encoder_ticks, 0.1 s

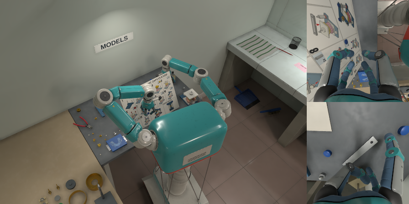R joints 88 28 -71 46 89 -90 67, 615 -166 41, -1 1 -100, 85 -53 -1, 2, tips 0 23 85, 79 0 120, 0 39 123, -77 0 121. L joints 120 58 -90 131 -64 72 -43, 302 130 150, 0 0 -100, -71 -71 0, 30, tips 0 22 123, 21 0 123, 0 -21 123, -21 0 123. Torso joints 373. Base. Camera -634 543 1474, 58 -28 -77, -42 -91 2
3049,2367,1238,2569,3058,1024,2810,2,0,23,85,79,0,120,0,39,123,-77,0,121,3411,2704,1021,3543,1318,2871,1555,30,0,22,123,21,0,123,0,-21,123,-21,0,123,373,0,0,2048

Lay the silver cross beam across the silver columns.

3032,2356,1236,2564,3047,1042,2809,3,0,24,86,78,0,121,0,40,123,-78,0,121,3411,2704,1021,3543,1318,2871,1555,30,0,22,123,21,0,123,0,-22,123,-22,0,123,373,0,0,2048
